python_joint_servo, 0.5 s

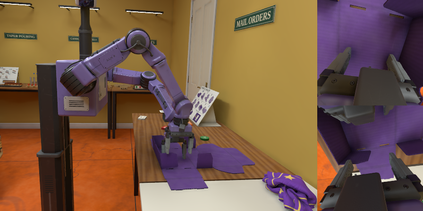R joints 130 3 11 99 -8 -40 -65, 500 -189 895, -2 0 -100, 99 11 -2, 94. L joints 86 4 63 74 -65 -57 -1, 495 -80 818, 3 -25 -97, -99 -11 0, 94. Torso joints 786. Base. Camera 341 -1230 1306, 6 98 -19, 100 -5 4
right.servo_j([2.272, 0.053, 0.197, 1.729, -0.144, -0.704, -1.134])
right.gripper.move(0.094)
left.servo_j([1.509, 0.067, 1.097, 1.286, -1.142, -1.000, -0.024])
left.gripper.move(0.094)
torso.move(0.786)
base.move(0.000, 0.000, 0.000)

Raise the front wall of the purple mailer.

right.servo_j([2.222, 0.047, 0.197, 1.671, -0.151, -0.690, -1.140])
left.servo_j([1.740, 0.140, 1.146, 1.604, -1.084, -1.083, 0.215])
left.gripper.move(0.062)
